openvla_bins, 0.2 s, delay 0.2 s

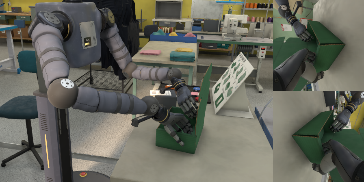R 186 195 1069, 58 81 -2, 37 -24 90, 38, tips 16 18 124, 21 72 125, 4 71 126, -12 72 122, -27 73 109. L 270 110 1281, 63 78 2, 34 -30 89, 33, tips 15 -22 124, 21 -70 125, 4 -71 125, -12 -72 122, -28 -74 109. Base. Camera 591, 2 -94 -34

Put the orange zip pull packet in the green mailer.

121 112 124 128 128 128 95 128 128 128 128 128 128 128 128 128 128 128 128 128 128 128 122 111 126 128 128 128 94 128 128 128 128 128 128 128 128 128 128 128 128 128 128 128 128 128 128
